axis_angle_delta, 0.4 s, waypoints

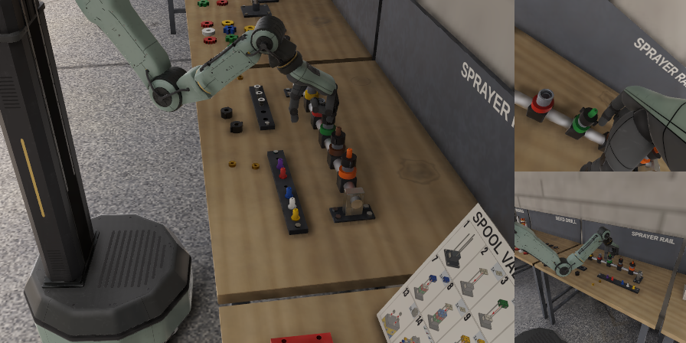R 682 -210 936, 0 0 -100, 100 -4 0, 51, tips 19 4 149, 21 94 150, 8 52 89, -13 48 80. Base. Camera 501 -1509 1685, 2 82 -58, 100 -3 -1

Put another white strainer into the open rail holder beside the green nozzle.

position: -1.7 3.6 3.6; rotation: -0.04 -0.08 1.00 0.8; gripper: 4.3; thumb: 0.1 1.4 -1.1; index: -0.1 0.9 0.0; middle: 0.0 0.0 0.0; ring: 0.0 0.0 -0.1
base: 0.0 0.0 0.0
